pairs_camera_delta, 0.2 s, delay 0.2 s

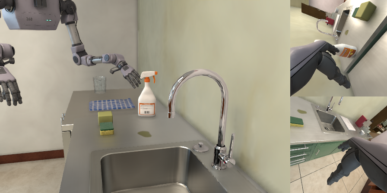R -552 11 945, 0 97 25, 79 15 -59, 96, tips 15 -12 123, 26 105 124, 5 106 125, -16 106 122, -40 102 103. L -70 -72 1473, 56 81 19, -18 -10 98, 96, tips 15 12 123, 26 -105 124, 5 -106 125, -16 -106 122, -40 -102 103. Base. Camera 458, 0 -97 -25

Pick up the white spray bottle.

R: position x=+0 y=+0 z=+0 rotation rx=+0.1 ry=+0.0 rz=+0.0 | L: position x=+3 y=+28 z=-63 rotation rx=+4.7 ry=+13.2 rz=-10.1 | base forward=+0 left=+0 turn_left=+0.0
